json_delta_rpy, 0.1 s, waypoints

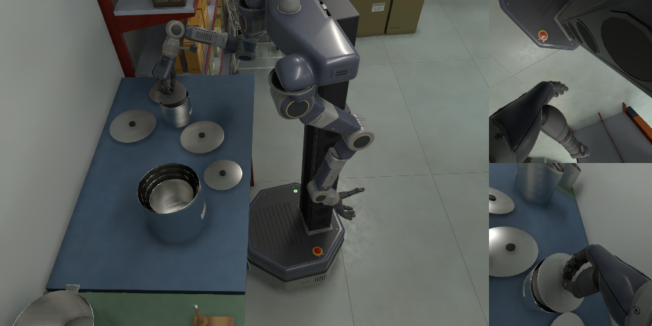R 435 -300 977, 3 2 -100, 68 73 3, 13, tips 14 31 124, 24 58 126, 6 60 125, -10 43 56, -22 41 51. L -210 193 646, -98 -1 -19, -19 0 98, 96, tips 15 21 118, 21 -115 119, 4 -115 120, -13 -116 117, -28 -113 96. Base. Camera 342 1041 2051, -8 -63 -77, -98 21 -7

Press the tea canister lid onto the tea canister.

{"right": {"position": {"x": 0.1, "y": 0.0, "z": 0.2}, "rotation": {"roll": 0.3, "pitch": 0.0, "yaw": -0.5}, "grip": 0.00, "thumb": {"thumb_x": 6.0, "thumb_y": 30.0, "thumb_z": -13.0}, "index": {"index_x": -4.0, "index_y": -16.6, "index_z": -6.8}, "middle": {"middle_x": -0.4, "middle_y": -13.4, "middle_z": -6.3}, "ring": {"ring_x": -0.1, "ring_y": 0.3, "ring_z": -0.2}, "little": {"little_x": 0.4, "little_y": 0.0, "little_z": 0.0}}, "left": {"position": {"x": -0.6, "y": 0.4, "z": -0.3}, "rotation": {"roll": -0.3, "pitch": -0.3, "yaw": 0.0}, "thumb": {"thumb_x": 0.1, "thumb_y": 0.2, "thumb_z": -0.1}, "middle": {"middle_x": 0.0, "middle_y": -0.7, "middle_z": 0.8}, "ring": {"ring_x": 0.0, "ring_y": 0.3, "ring_z": -0.2}, "little": {"little_x": 0.4, "little_y": -0.6, "little_z": -0.9}}, "base": {"forward": -0.5, "left": 0.1, "turn_left": 0.0}}
